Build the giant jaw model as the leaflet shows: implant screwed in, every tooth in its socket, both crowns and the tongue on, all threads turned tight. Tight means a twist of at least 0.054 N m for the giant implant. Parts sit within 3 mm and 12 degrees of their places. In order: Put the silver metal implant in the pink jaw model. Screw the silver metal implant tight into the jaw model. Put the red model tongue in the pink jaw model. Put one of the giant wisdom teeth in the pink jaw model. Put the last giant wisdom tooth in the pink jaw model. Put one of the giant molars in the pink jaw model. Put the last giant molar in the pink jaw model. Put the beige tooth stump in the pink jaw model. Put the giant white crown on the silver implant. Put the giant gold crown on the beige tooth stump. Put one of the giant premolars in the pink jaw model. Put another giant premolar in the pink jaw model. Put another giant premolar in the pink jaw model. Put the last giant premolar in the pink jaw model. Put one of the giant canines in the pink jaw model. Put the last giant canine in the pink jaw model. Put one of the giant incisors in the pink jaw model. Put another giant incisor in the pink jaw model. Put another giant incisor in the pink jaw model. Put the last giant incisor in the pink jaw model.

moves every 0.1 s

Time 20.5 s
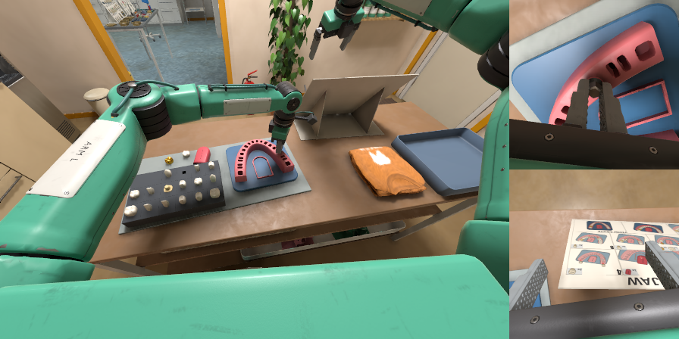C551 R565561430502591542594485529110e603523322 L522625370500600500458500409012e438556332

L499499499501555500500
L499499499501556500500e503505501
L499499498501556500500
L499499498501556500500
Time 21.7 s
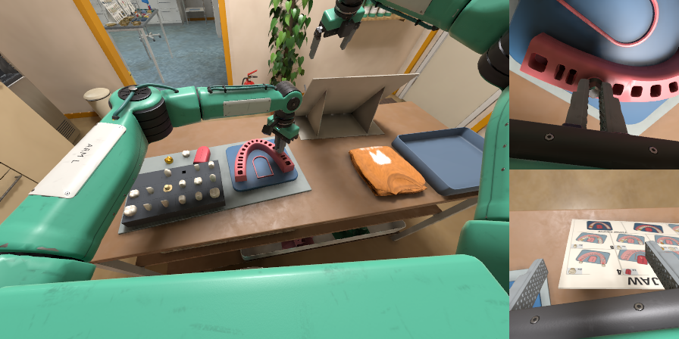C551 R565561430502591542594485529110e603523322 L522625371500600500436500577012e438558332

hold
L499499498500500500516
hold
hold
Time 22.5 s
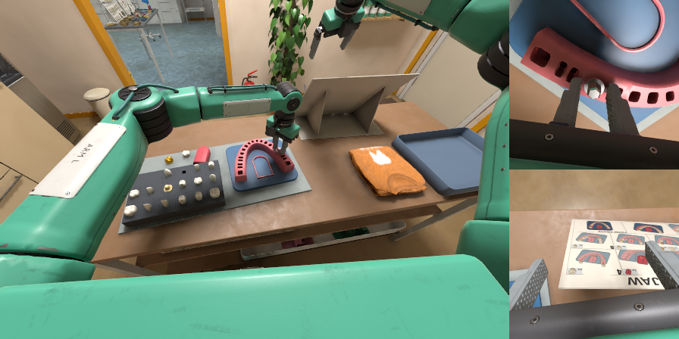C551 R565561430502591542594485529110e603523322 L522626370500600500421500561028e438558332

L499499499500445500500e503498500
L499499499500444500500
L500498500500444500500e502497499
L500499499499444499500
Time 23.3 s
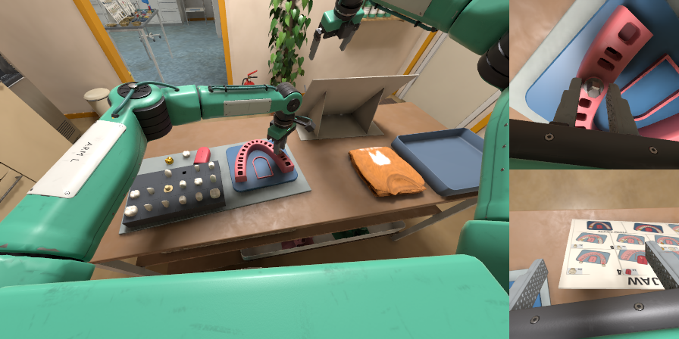C551 R565561430502591542594485529110e603523322 L522626370500600500442500419028e438557332

L499499499500445500500
L500499499500445500500e502497499
L499498499499445499500
L499499499500445499500e502498500
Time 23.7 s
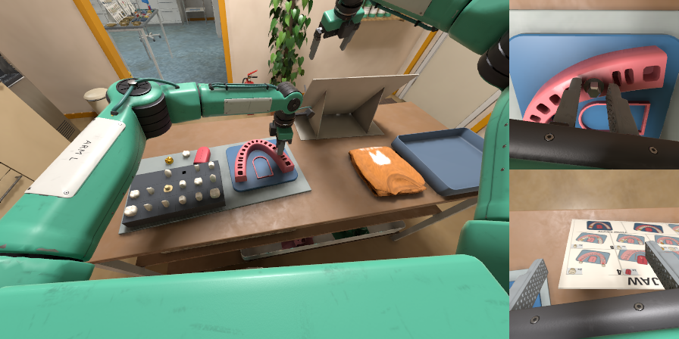C551 R565561430502591542594485529110e603523322 L522625370500600500518500402028e439555332

L499500499500444500500
L499499499499445500500e505497500
L499499499499445499500
L499498499500445500500
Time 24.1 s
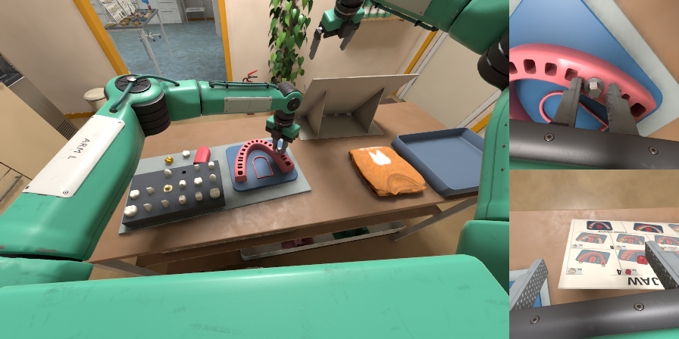C551 R565561430502591542594485529110e603523322 L522625370500600500583500445028e439553332

L499499499500444500500e502496499
L499499499500444500500
L499499499500445499500
L500499499500445499500e504497500
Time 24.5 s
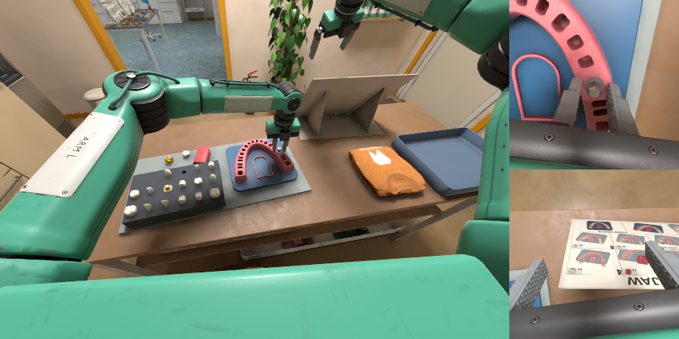C551 R565561430502591542594485529110e603523322 L522625370500600500598500522028e439551331

L499499499500445500500
L499498499500445500500e504494499
L499498498500444499500
L499499498500457499500
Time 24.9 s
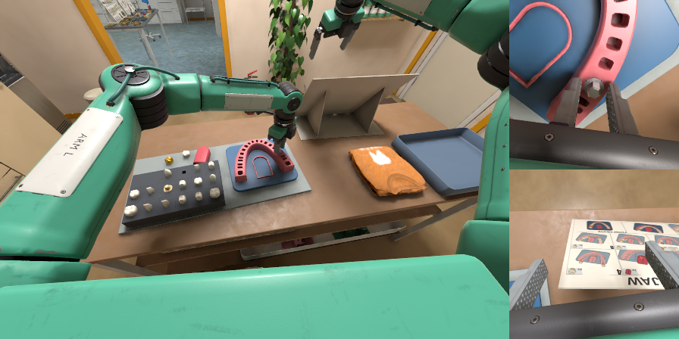C551 R565561430502591542594485529110e603523322 L522625370500600500551500586028e440548331

L499500499500478500500
hold
hold
hold
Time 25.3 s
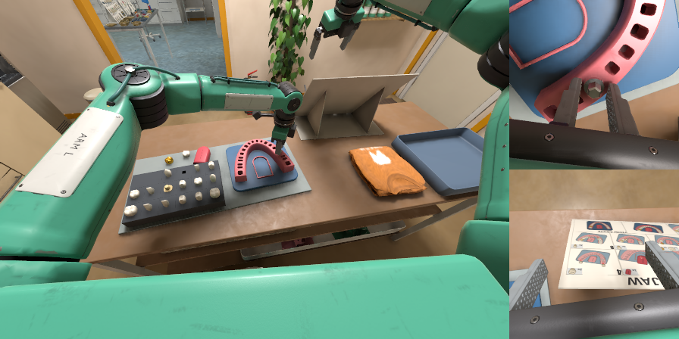C551 R565561430502591542594485529110e603523322 L522625371500600500534500594028e440548331

L499498498500501499471
hold
L499499499500500500500
hold
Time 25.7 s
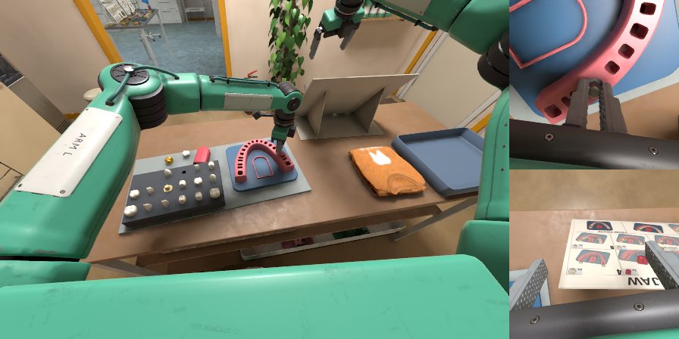C551 R565561430502591542594485529110e603523322 L522625370500600500534500594012e440548331

L499500499500512500500e503500500
L499500499500533500500
L499500499500549500500
L499500499500555500500e500510501
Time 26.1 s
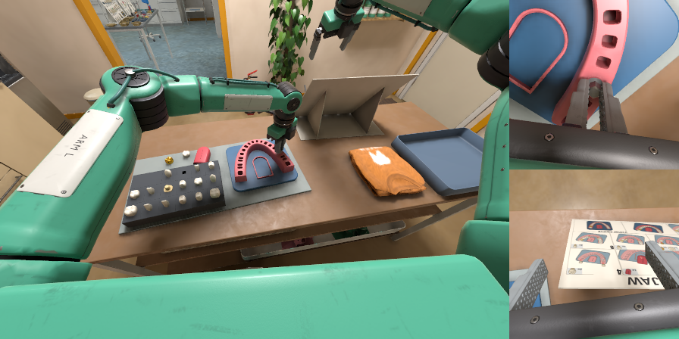C551 R565561430502591542594485529110e603523322 L522625370500600500575500566012e440549331

L499500499501556500500
L499500499501556500500
L499500499500556501500e501507500
L499500499500555501500
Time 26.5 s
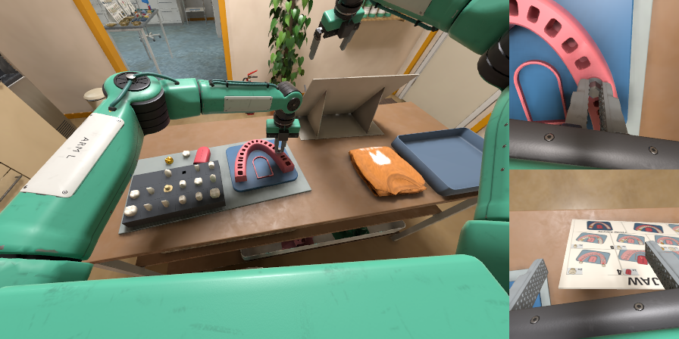C551 R565561430502591542594485529110e603523322 L522626370500600500600500490012e439552331

L499500499501556500500e502506501
L499500499501555500500
L499500499501556500500
L499500499500556500500e500507500
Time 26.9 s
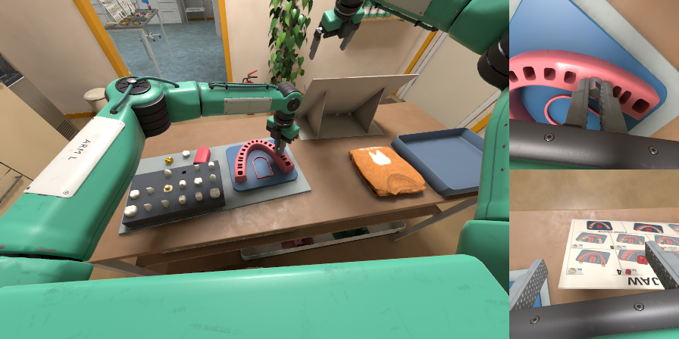C551 R565561430502591542594485529110e603523322 L522625370500600500562500421012e439554332

L499500499500556500500
L499500499501555500500e501503500
L499500499501555500500
L499500499501555500500
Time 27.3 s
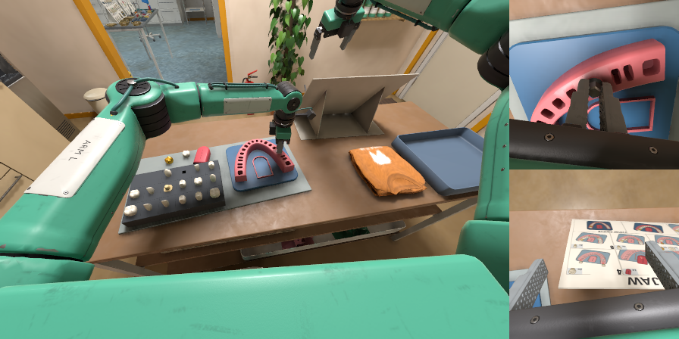C551 R565561430502591542594485529110e603523322 L522625370500600500486500401012e438555332

L499500499501556500500e500504500
L499500499501556500500
L499500499501555500500
L499500499501555500500e501504500
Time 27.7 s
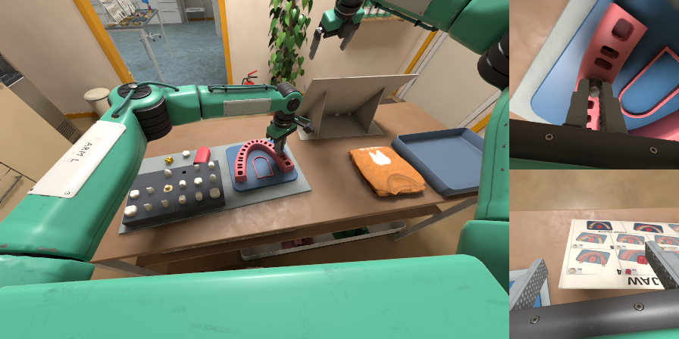C551 R565561430502591542594485529110e603523322 L522626370500600500419500442012e438557332

L499500499501556500500
L499500499501555500500
L499499499501556500500e501503500
L499499499501556500500
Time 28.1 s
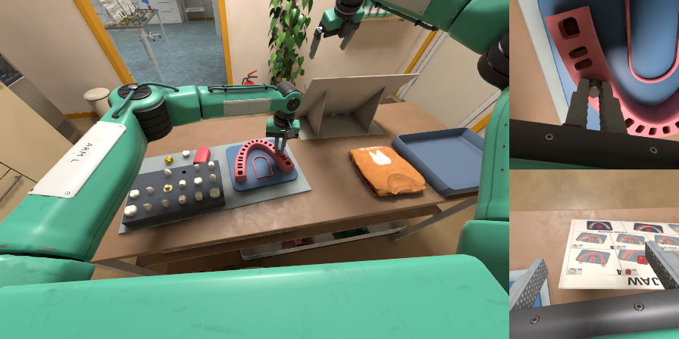C551 R565561430502591542594485529110e603523322 L522625370500600500402500518012e438557332

L499500499501555500500
L499500499501555500500e501504500
L499500499500544500500
L499499499500522500500
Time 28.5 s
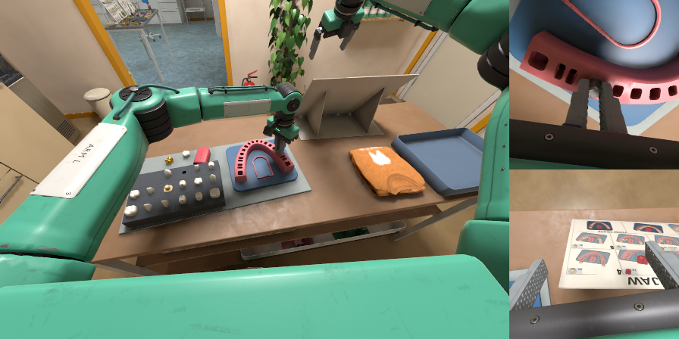C551 R565561430502591542594485529110e603523323 L522626371500600500435500576012e438558332

L499499499500506500500
hold
hold
L499499499500500500516
hold
